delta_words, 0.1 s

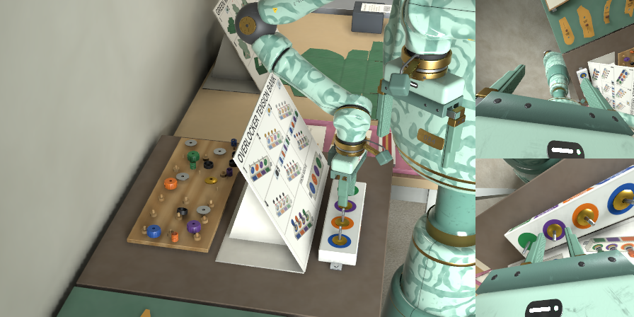R 240 1020 1475, 0 100 0, -43 0 -90, 39. L 264 613 1025, 0 100 0, -66 0 75, 110. Base. Camera 1080, 0 53 85, 100 1 0

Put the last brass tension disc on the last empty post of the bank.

R left 10 up 33 near 15 L right 0 B500500500
